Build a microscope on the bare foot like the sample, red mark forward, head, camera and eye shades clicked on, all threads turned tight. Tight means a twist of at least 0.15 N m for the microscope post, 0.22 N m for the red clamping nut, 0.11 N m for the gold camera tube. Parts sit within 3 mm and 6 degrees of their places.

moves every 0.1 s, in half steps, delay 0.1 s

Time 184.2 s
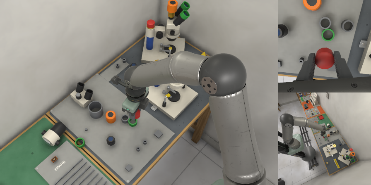C556 R497748397500600500552500586034e545629349

R546450609500524500500
R546450609500524500500
R543450609500524500500
R544452608502524501500
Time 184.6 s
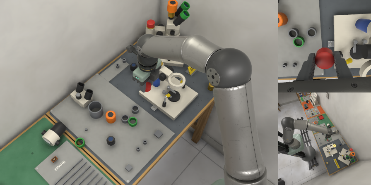C556 R507736421500600500566500575034e550632356

R543454600502522501500
R536462588500518500500
R524488559501512498500
R511512530501506498500
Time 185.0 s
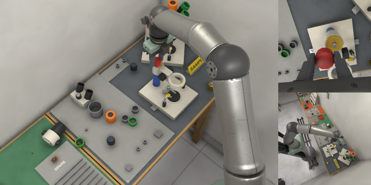C556 R517726443499600500577501563034e552638365

R505514512
hold
hold
hold
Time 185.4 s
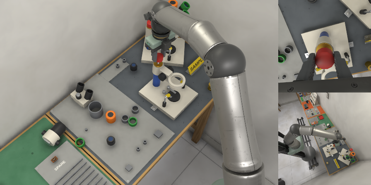C556 R518728447500600500579500561034e552641368

hold
R500504500
R499510497502500501500
R499512497
R498510499
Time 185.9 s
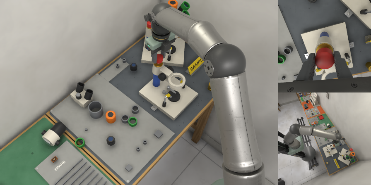C556 R518730447500600501579500561034e552641368

R500512500
R500512500
R500510500
R500510500
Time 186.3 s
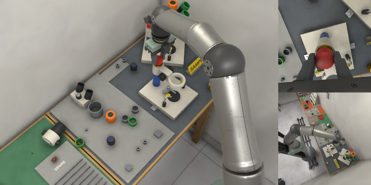C556 R518732447500600501579500561034e551641368

R500510500
hold
hold
R500506500500526500500
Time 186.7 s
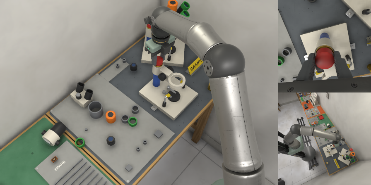C556 R518733447500600501579500561034e551642369

R500506500500554500500
R500506500500580500500
R500506500500598500500
R500506500500606500500
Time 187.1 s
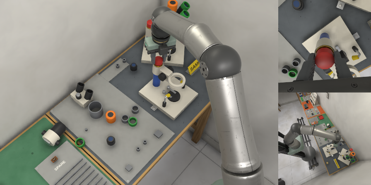C556 R518733447500600501598500520034e549642368

R500506500500610500500
R500506500500610500500
R500506500500610500500e478504495
R498506499500610500500
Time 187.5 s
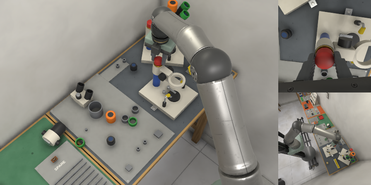C556 R519733447500600501582500442034e543642366

R498506499500610500500
R498506499500608500500
R498506499500608500500
R498506499500610500500
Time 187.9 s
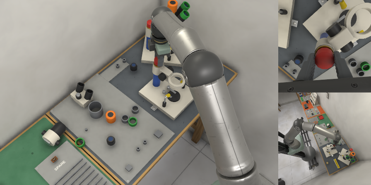C556 R519733447501600500514500401034e538643364

R498508499500610500500
R498508499500610500500
R498508499500610500500
R498508499500610500500
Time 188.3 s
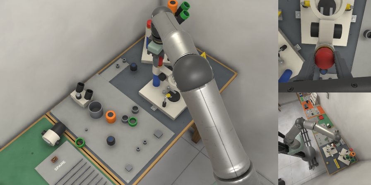C556 R519733447501600500437500422034e532645362

R498508499500602500500
R498508499500564500500
hold
hold
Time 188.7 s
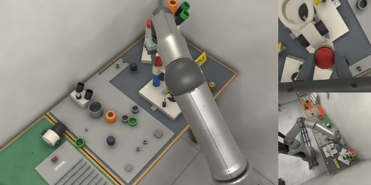C556 R519733446500600500405500470034e527647361

hold
R500500500
hold
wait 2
R500500500500500500510
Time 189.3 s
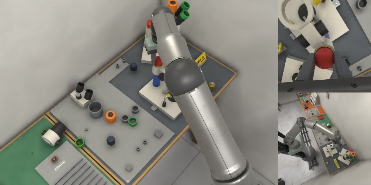C556 R519733446500600499405500470034e527647361

hold
hold
hold
R500502500500490500500
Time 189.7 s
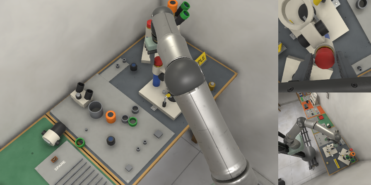C556 R519733446500600499405500470044e527647361

R500506500500468500500
R500506500500438500500
R500502500500410500500
R500500500498394499500
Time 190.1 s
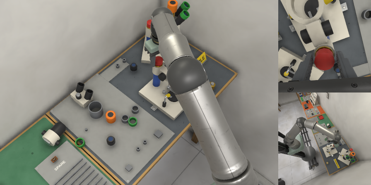C556 R519734446501600500420500440044e528646361

R499500502500388500500
R499500502500386500500
R500500500500386500500
R500500500499388502500
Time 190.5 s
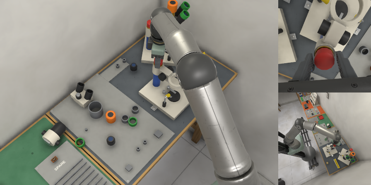C556 R518734447501600500493500400044e534644363

R500498500499388502500
R500500500500386500500
R500500500500386500500
R500500500500386500500
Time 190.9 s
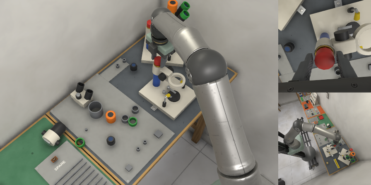C556 R518734447501600501571500430044e540643365

R500500500500386500500
R500500500500386500500
R500498500500388500500
R500500500500388500500
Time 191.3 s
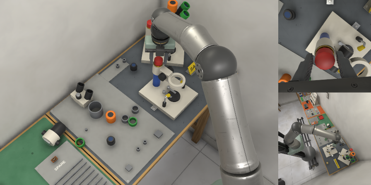C556 R518734447500600501600500508044e546642367

R500500500500386500500
R500500500500386500500
R500500500500386500500
R500500500500386500500
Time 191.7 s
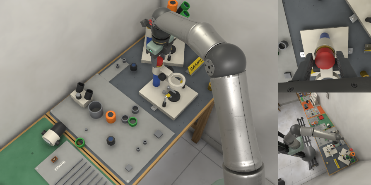C556 R518734447499600501558500581044e552642369

R500500500500388500500
R500500500500388500500e534510517
R500500500500386500500
R500500500500386500500
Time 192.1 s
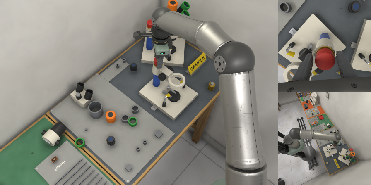C556 R518734447499600500476500597044e559643372

R498500499500386500500
R500500500500386500500
R502502501500386500500
R500500500500406500500
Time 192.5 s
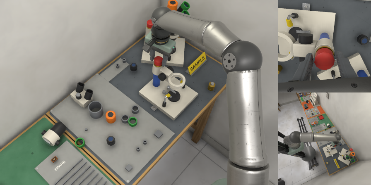C556 R518734447500600499410500544044e565646375

R501500498500450500500
hold
R500500500500498500500
hold
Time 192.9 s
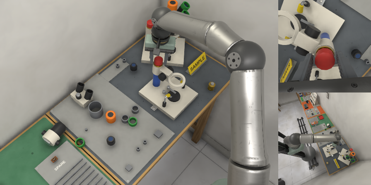C556 R519734446500600499401500513044e567647376

hold
R498502499500502500460
R498502499500500500460
R500500500499500502490
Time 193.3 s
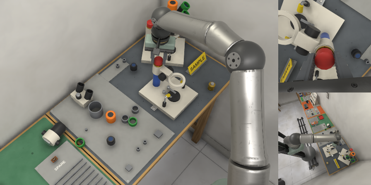C556 R518734446500600500401500513035e567647376

R500500500499500502490
R498500499500510500490
R498500499500534500500
R500500500500562500500
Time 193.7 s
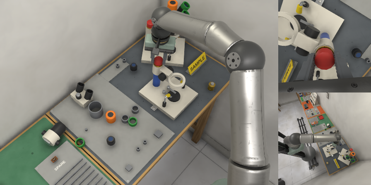C556 R518734446500600499402500519035e567647376

R500502500500590500500
R498502499500606500500
R497502501500612500500
R499502502500614500500
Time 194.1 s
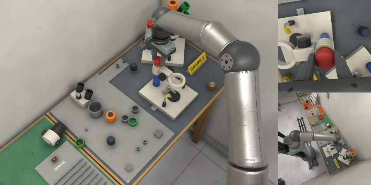C556 R518734447499600500437500578035e563645374

R500502500500614500500
R500502500500614500500
R500502500500614500500
R500502500500614500500
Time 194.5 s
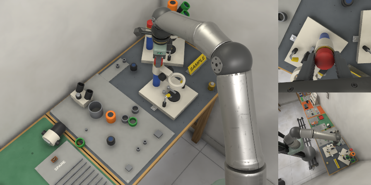C556 R518734447499600500519500598035e557643371

R500502500500614500500
R498502499500614500500e478498491
R498502499500614500500
R500502500500614500500
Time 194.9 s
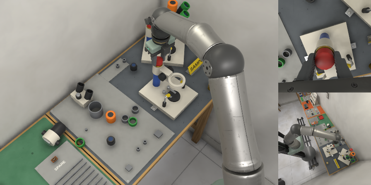C556 R518734447500600501587500549035e551642369

R500502500500614500500
R498502499500614500500
R498502499500614500500
R498502499500614500500
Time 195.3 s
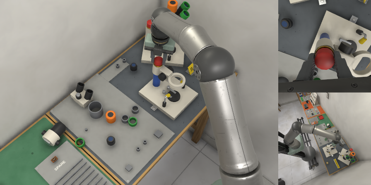C556 R519734447500600501594500466035e545642366

R498502499500612500500
R498502499500614500500
R498502499500614500500
R498502499500614500500
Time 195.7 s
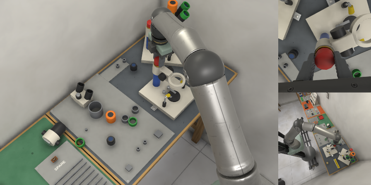C556 R519734447501600500535500406035e538643364

R498502499500614500500
R498502499500612500500
R498502499500614500500
R497502501500614500500
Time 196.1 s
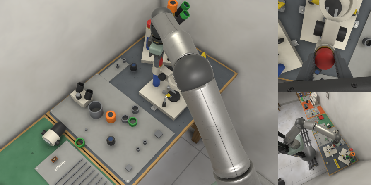C556 R519734447501600500452500412035e532645363

R497502501500614500500
R497500501500596500500
R497500501500552500500
hold
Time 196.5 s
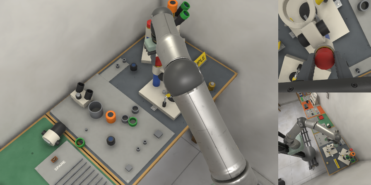C556 R519734447501600499405500469035e526648361

hold
R500500500500500500500
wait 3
R500500500500500500510
hold
